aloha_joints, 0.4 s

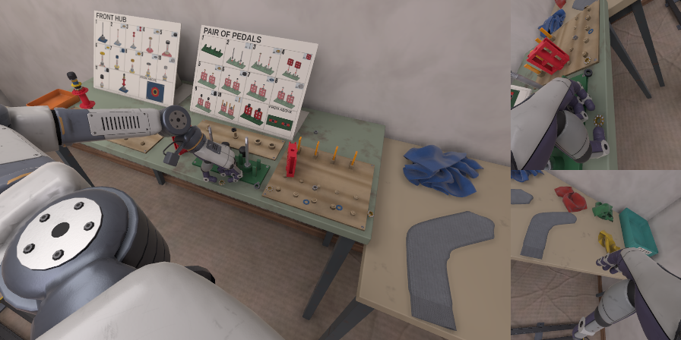R joints 62 101 -41 120 -89 71 -156, 426 -440 254, 0 0 -100, 100 0 0, 96, tips 15 -12 123, 21 106 124, 4 106 125, -13 107 122, -28 104 102. L joints 95 106 -117 108 115 -45 -59, 357 472 -4, 0 0 -100, -72 69 0, 16, tips 17 -25 106, 17 -69 108, 6 -43 75, -10 -40 66, -21 -39 60. Torso joints 677. Base. Head 47 46. Camera 105 60 534, 47 51 -72, 74 -68 0
[1.662, 1.854, -2.045, 1.891, 1.999, -0.780, -1.024, 0.17, 0.017, -0.025, 0.106, 0.017, -0.069, 0.108, 0.006, -0.043, 0.075, -0.010, -0.040, 0.066, -0.021, -0.039, 0.060, 1.083, 1.759, -0.721, 2.100, -1.560, 1.247, -2.719, 1.00, 0.015, -0.012, 0.123, 0.021, 0.106, 0.124, 0.004, 0.106, 0.125, -0.013, 0.107, 0.122, -0.028, 0.104, 0.102, 0.677, 0.000, 0.000, 0.000, 0.828, 0.800]

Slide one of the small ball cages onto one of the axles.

[1.658, 1.844, -2.066, 1.881, 2.009, -0.756, -1.043, 0.12, 0.018, -0.030, 0.106, 0.018, -0.064, 0.107, 0.005, -0.043, 0.075, -0.010, -0.040, 0.065, -0.021, -0.039, 0.059, 1.083, 1.758, -0.720, 2.100, -1.561, 1.248, -2.717, 1.00, 0.015, -0.012, 0.123, 0.021, 0.106, 0.124, 0.004, 0.106, 0.125, -0.013, 0.107, 0.122, -0.028, 0.104, 0.102, 0.677, 0.000, 0.000, 0.000, 0.827, 0.800]
